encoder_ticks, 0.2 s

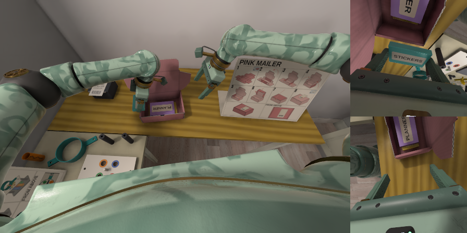R joints 89 51 -94 106 117 -75 -15, 466 -167 977, 2 38 -93, 100 -4 1, 97. L joints 81 16 -92 88 117 -132 29, 466 113 925, 0 38 -93, -100 2 1, 89. Torso joints 359. Base. Head -8 62. Camera 123 -9 1376, 47 -7 -88, -14 -99 0
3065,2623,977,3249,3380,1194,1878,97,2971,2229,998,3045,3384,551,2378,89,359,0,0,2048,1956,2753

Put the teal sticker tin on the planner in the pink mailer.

3078,2672,984,3253,3423,1163,1839,97,2955,2128,1005,2937,3361,561,2363,81,360,0,0,2048,1956,2753
